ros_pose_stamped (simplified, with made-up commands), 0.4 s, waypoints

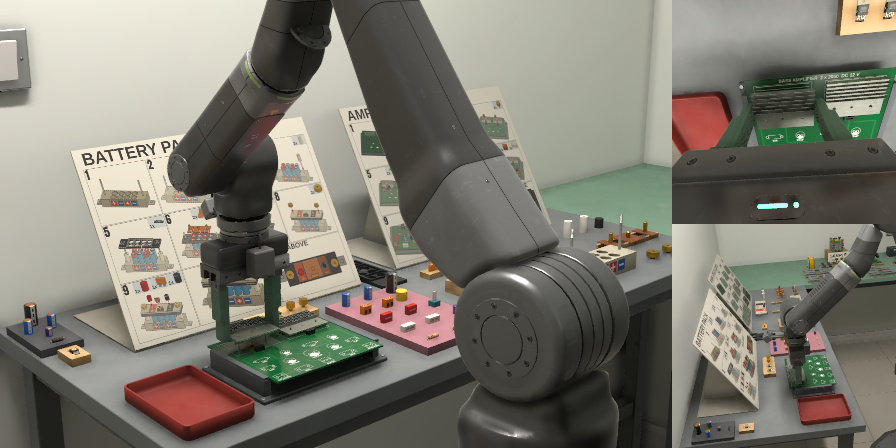R 549 -130 46, 0 0 -100, -21 -98 0, 69. Base. Camera -312 769 529, 60 -76 -27, -79 -62 -1
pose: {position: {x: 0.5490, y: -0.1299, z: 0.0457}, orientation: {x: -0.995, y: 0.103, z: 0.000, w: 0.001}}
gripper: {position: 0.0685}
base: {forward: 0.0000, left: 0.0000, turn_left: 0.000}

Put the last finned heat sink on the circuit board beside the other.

pose: {position: {x: 0.5506, y: -0.1301, z: 0.0377}, orientation: {x: -0.995, y: 0.099, z: 0.001, w: 0.001}}
gripper: {position: 0.0595}
base: {forward: -0.0001, left: -0.0002, turn_left: 0.000}
